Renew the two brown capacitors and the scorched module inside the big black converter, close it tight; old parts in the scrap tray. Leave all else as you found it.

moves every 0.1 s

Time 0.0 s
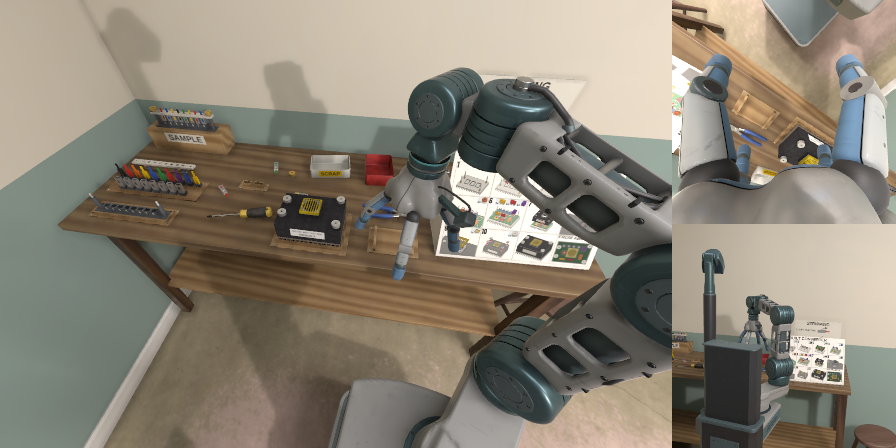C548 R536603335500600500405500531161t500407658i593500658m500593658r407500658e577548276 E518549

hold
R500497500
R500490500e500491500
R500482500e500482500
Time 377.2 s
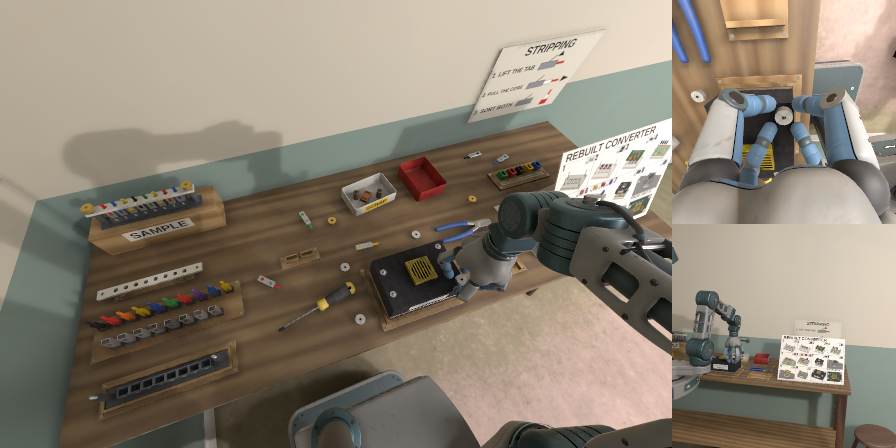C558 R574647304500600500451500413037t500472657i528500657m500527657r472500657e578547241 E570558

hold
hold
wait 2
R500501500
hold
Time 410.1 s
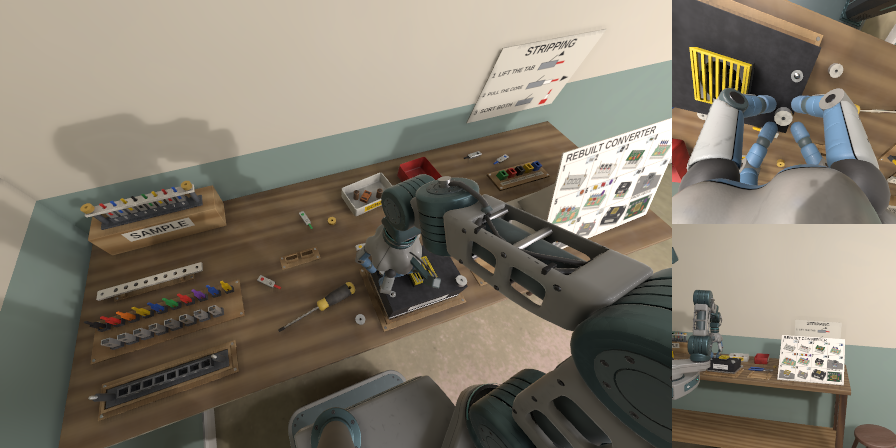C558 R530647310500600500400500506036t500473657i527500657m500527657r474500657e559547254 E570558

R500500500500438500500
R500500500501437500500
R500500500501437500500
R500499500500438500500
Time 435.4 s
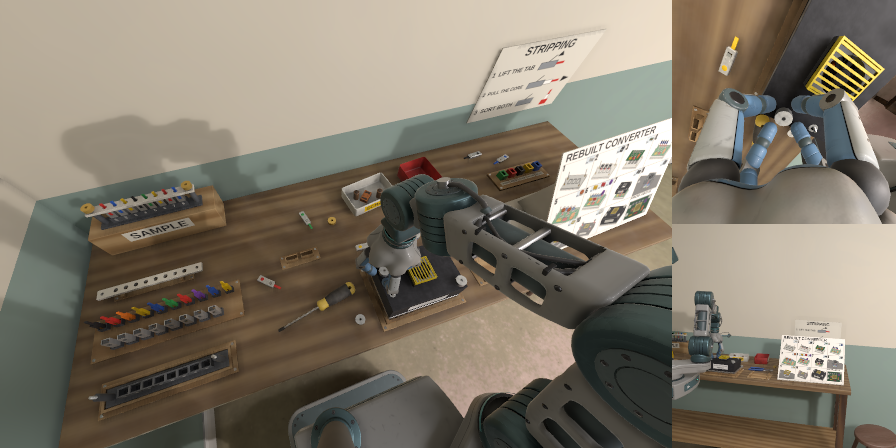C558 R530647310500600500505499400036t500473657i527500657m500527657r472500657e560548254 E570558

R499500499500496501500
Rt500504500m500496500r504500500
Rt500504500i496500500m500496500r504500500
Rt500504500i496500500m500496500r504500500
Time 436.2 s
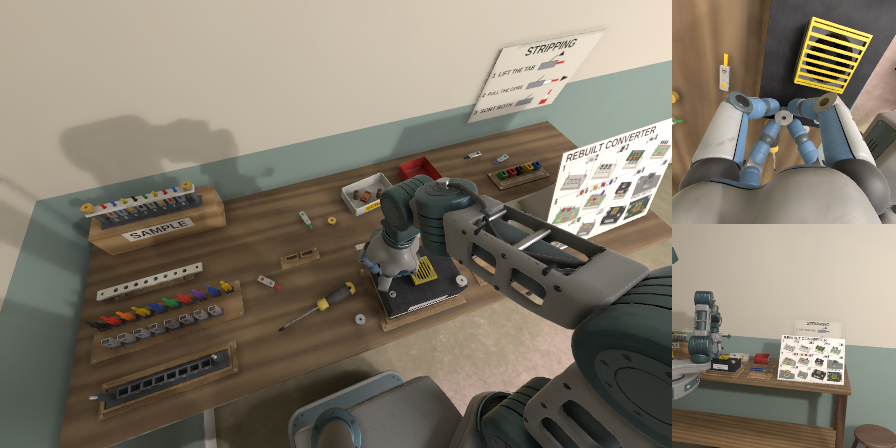C558 R530647310500600500465500406023t500478657i521500658m500520658r480500658e560548254 E570558

R500500500501561500500t500517492i477500487m500477487r523500487
R500500500500562500500t500518491i475500486m500476486r524500486
R500499500500562500500i475500485m500475485r524500485
R500499500500561500500t500517491m500475485r525500485
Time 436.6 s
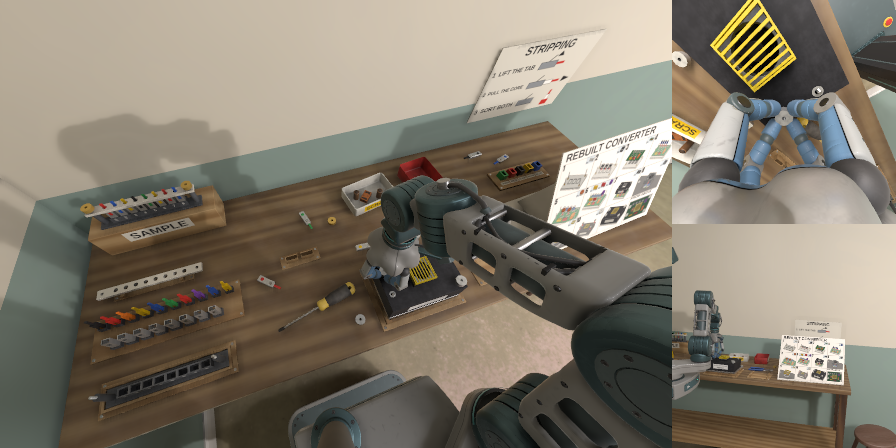C558 R529647310500600500405500467019t500481657i519500657m500518657r482500657e559548254 E570558

R500499500500561500500i474500485m500474484r526500484
R500499499500561500500t500518490i473500484m500473483
R500499499500561500500t500519490i472500483m500472483r527500483
R500499499500561500500t500519489i471500482m500471481r528500482
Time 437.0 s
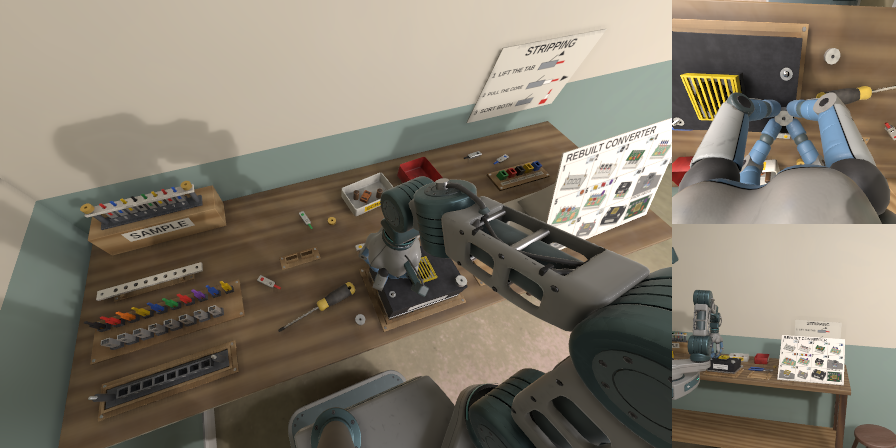C558 R530647310500600500414500552018t500481656i519500656m500518657r482500657e558547254 E570558

R500499499500561500500t500520489m500470481r530500481
R500499499500561500500t500521488i470500480m500469479r530500479
R500499500500561500500i469500480m500468479r531500479
R500499500500561501500t500522487i468500478m500467477r532500478
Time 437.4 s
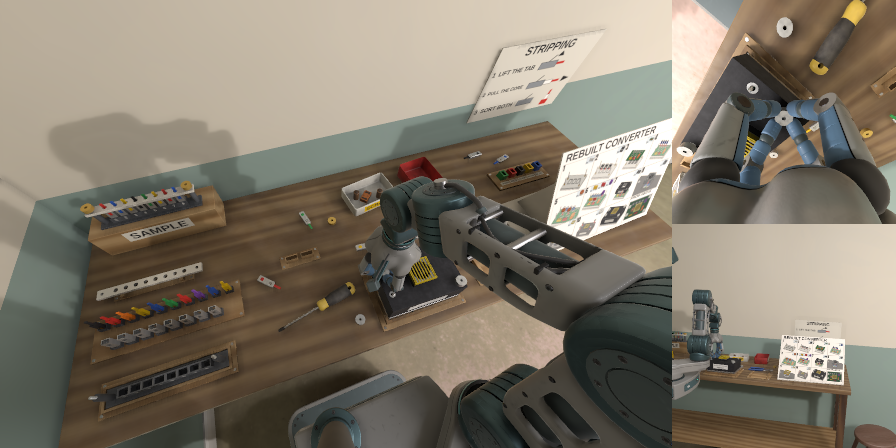C558 R530647310500600500485500599018t500481656i519500656m500518657r482500657e557547253 E570558

R500499499500562501500i467501478m500466477r533501478
R500499499500562500500t500523486i466501476m500465475r534501476
R499499500500561500500t500524485i465501475r535501475
R499499500500561500500i464501474m500464473r536501474
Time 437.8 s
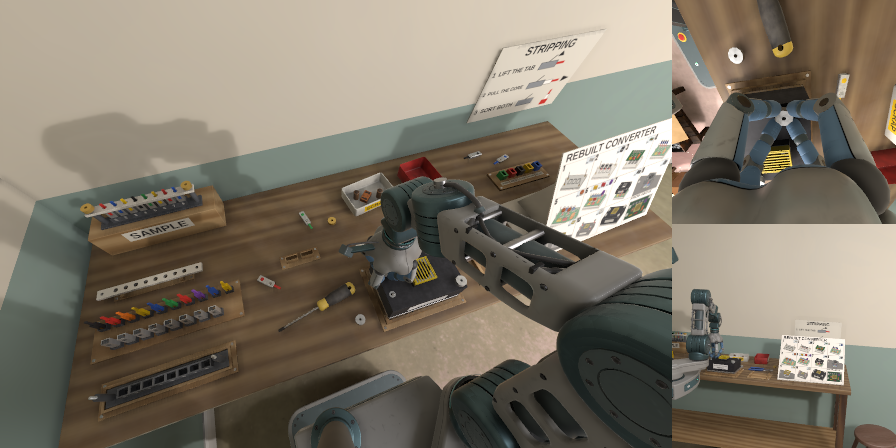C558 R530647310500600500566500575018t500481656i519500656m500518657r482500657e555546253 E570558

R500499500500558500500t500525484i463501473m500463472r537501473
R499499500500538500500t500526484i462501472m500462471r537501472
R499499500500516500500
Ri462501472m500461470r538501471
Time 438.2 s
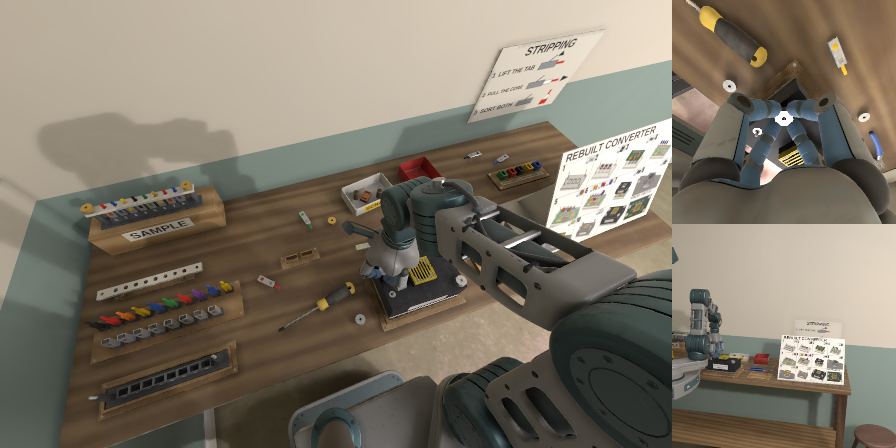C558 R529648310500600500592500539018t500482656i518500656m500518656r482500656e553546253 E570558

hold
hold
R500499500500519500500
R500499500500538500500
R500499500500547500500i462501472r538501471
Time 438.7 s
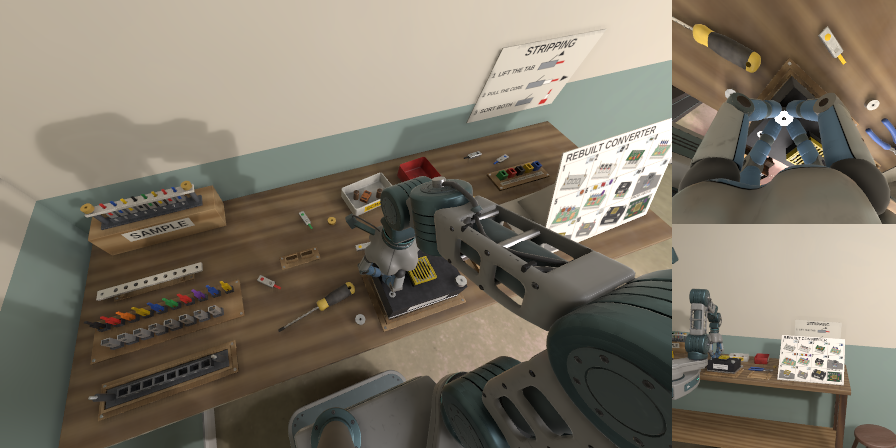C558 R530647310500600500599500515018t500482656i518500656m500518656r482500656e553546253 E570558

R500499500501545500500i462501472r538501471
R500499500501529500500i462501472r538501471
R500499500500512500500i462501472r538501471
Ri462502472r538501471
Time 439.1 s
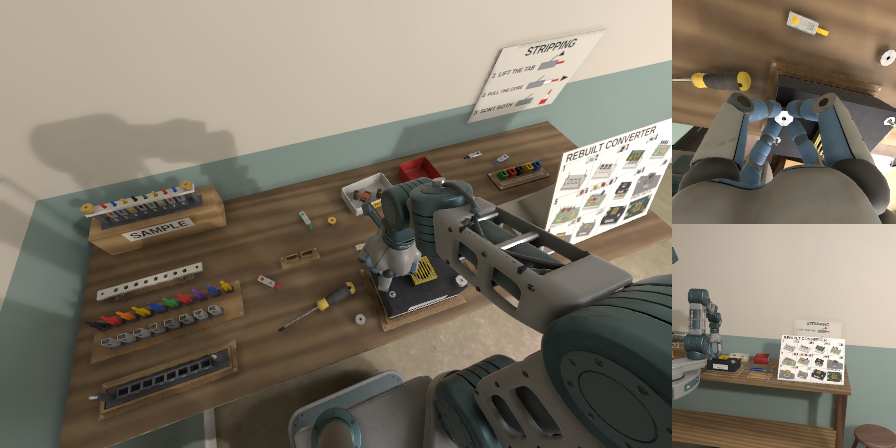C558 R530647310500600500597500475018t500482656i518500656m500518656r482500656e551545252 E570558

Ri462502472r538502471
Ri462502472r538502471
R500498500t500514493i479501488m500478487r521501488
Rt500501500i499500500m500501500r499500500
R500495500t500498500i502500500m500502500r498500500
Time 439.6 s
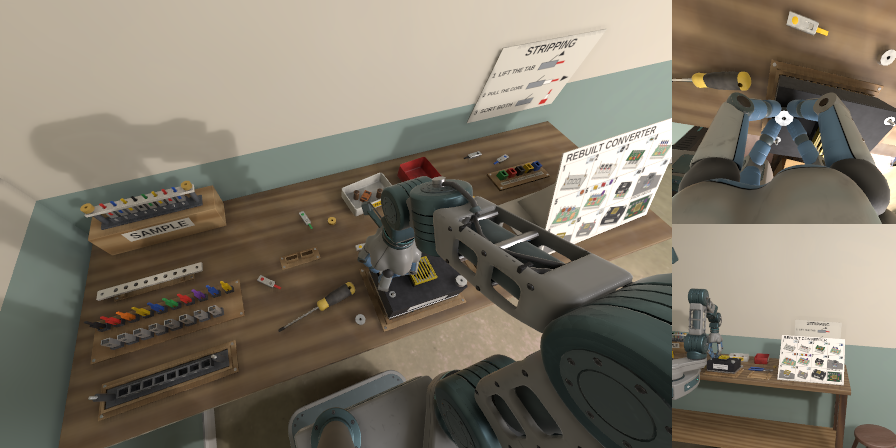C558 R530647310500600500597500475021t500481657i520500657m500520657r480500657e551545252 E570558

R501491501500501500500t500496500i504500500m500504500r496500500
R506484506500494500500t500494500i506500500m500506500r494500500
R513477515500485500500t500494501i506500500m500506500r494500500
R521475526500474500500
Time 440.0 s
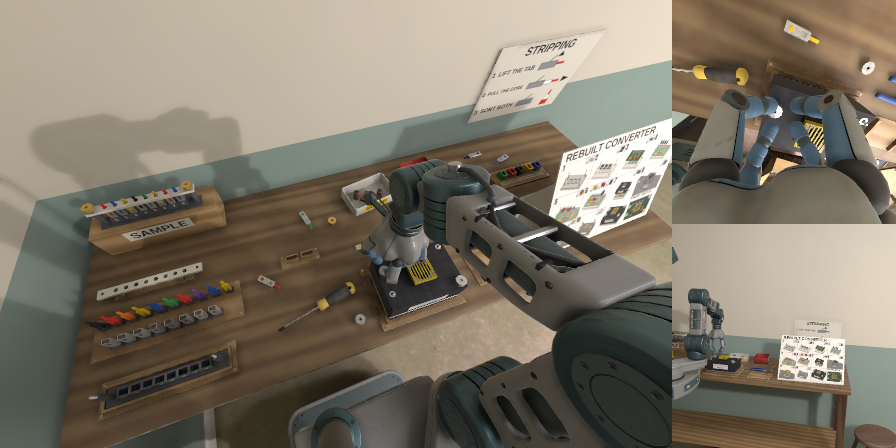C558 R532641313500600500599500484031t500475657i525500657m500525657r475500657e553545251 E570558

R530477536500463500500
R536486543500455500500t500499500
R538497546500452500500
R536513543500455500500
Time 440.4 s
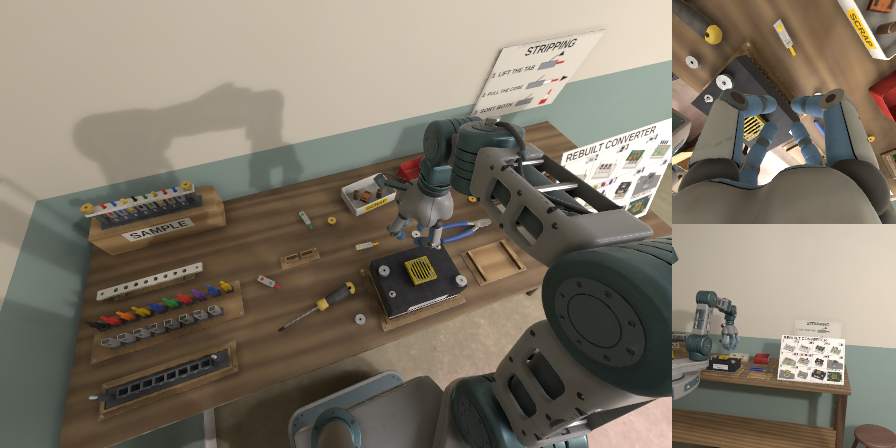C558 R547635332500600500587500550035t500473657i527500657m500527657r473500657e557548262 E570558

R531528538500459500500
R525540531501465500500
R520547525501470500500
R515543517501477499500
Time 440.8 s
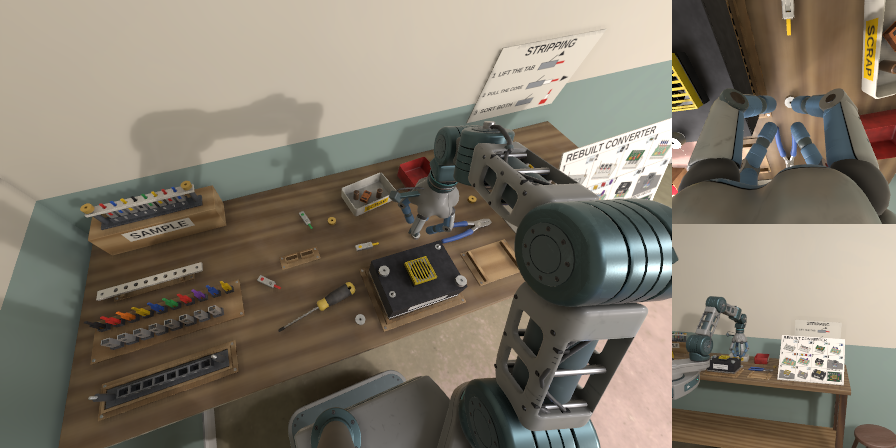C558 R557649343499600499557501582036t500473657i527500657m500527657r473500657e561556277 E570558

R510531511501485499500
R505518506502492500500
hold
R500502500501499500500
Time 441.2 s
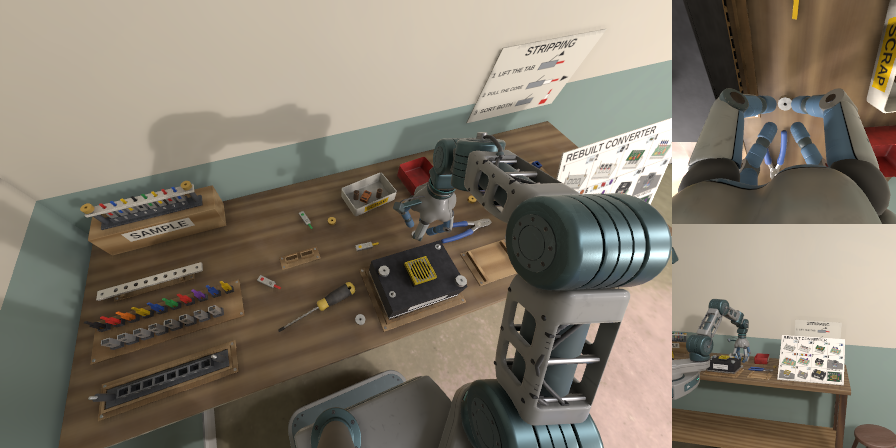C558 R560658347500600500545500589036t500473657i527500657m500527657r473500657e563560282 E570558

hold
hold
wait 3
R500504500
R500509501
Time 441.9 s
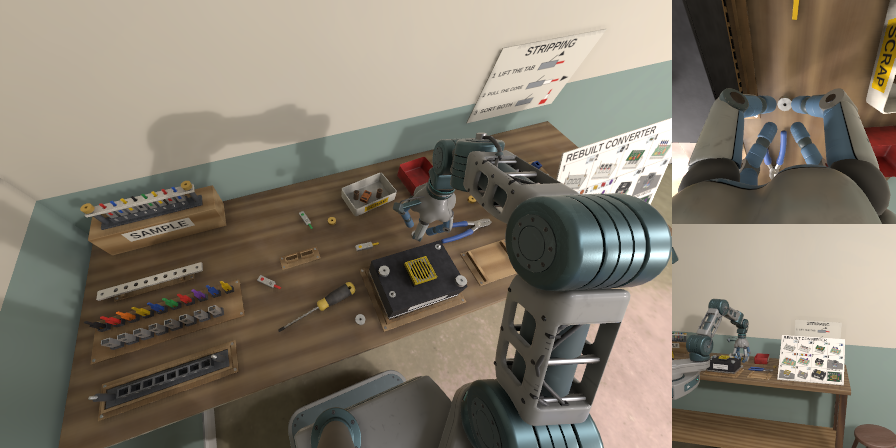C558 R559659347500600500544500590036t500473657i527500657m500527657r473500657e563560282 E570558

R500515501
R500518501
R501518500
R501516501
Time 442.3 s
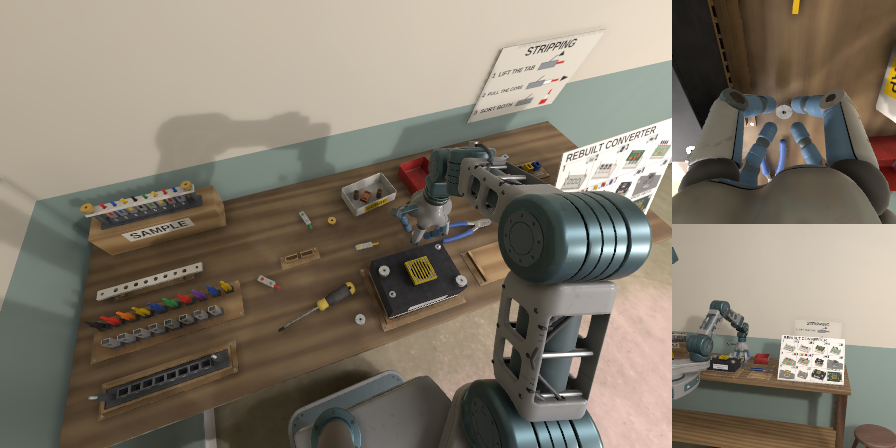C558 R560666347500600500544500590036t500473657i527500657m500527657r473500657e562563285 E570558

R500512500
R500507500
hold
hold
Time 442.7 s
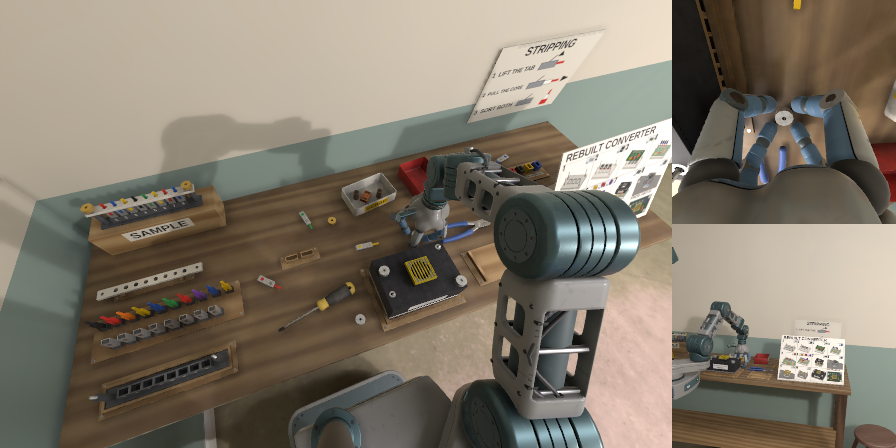C558 R560669347500600500544500590035t500473657i527500657m500527657r473500657e562564287 E570558

Rt500505500i495500500m500495500r505500500
Rt500505499i495500498m500495498r505500498
Rt500512494i481500491m500481491r519500491
Rt500520489i470500482m500469482r531500482
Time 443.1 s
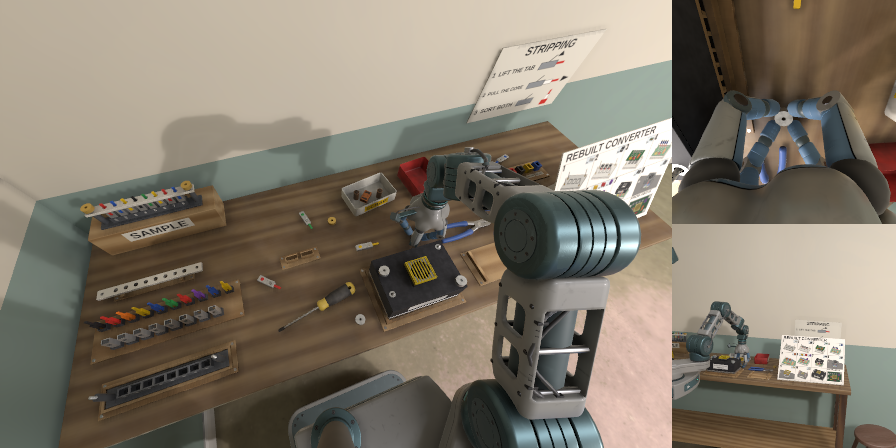C558 R560669347500600500544500590023t500479655i520500655m500521655r479500655e562564287 E570558

R500500500t500520489i469500481m500469481r531500481
Ri471500483m500472483
Rt500517491
Ri472500482
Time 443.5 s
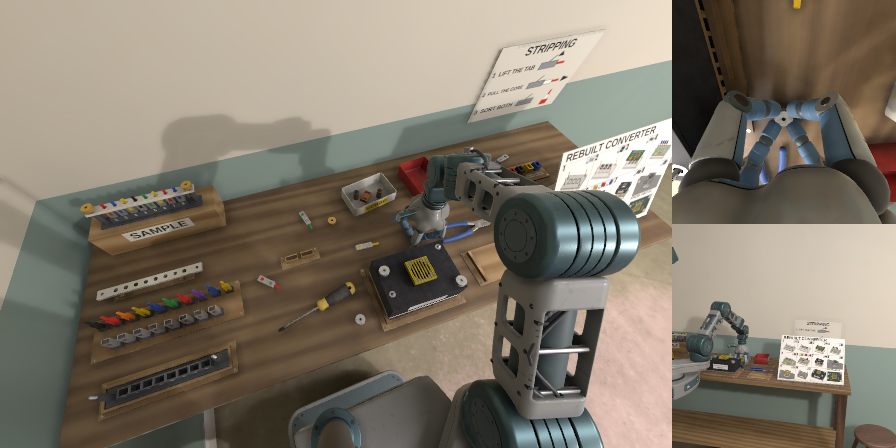C558 R560669347500600500544500590018t500481654i518500655m500518654r482500654e562564287 E570558

Rm500472482
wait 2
R500495500
R500489500500499500500
R500478500500494500500
